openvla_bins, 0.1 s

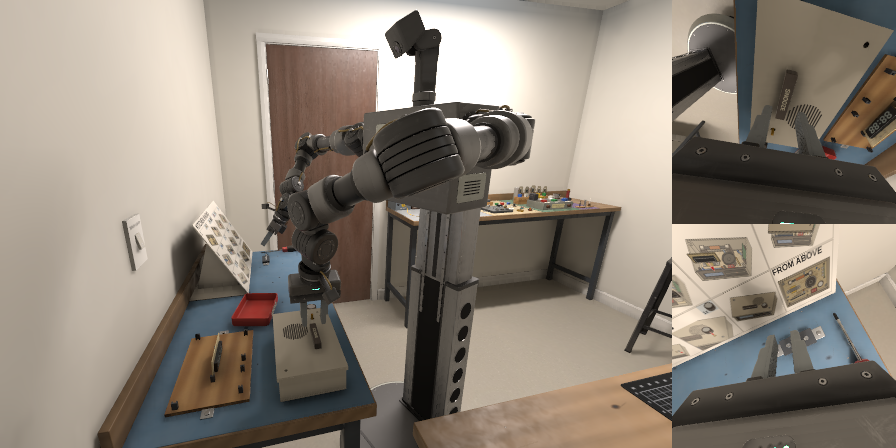R -312 78 1306, -57 79 22, -1 -28 96, 20. L -52 224 705, -4 89 44, -97 6 -22, 34. Base. Camera 518, 0 -96 -27

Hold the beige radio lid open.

128 128 128 128 128 128 46 129 131 129 130 128 128 78 128 128 128
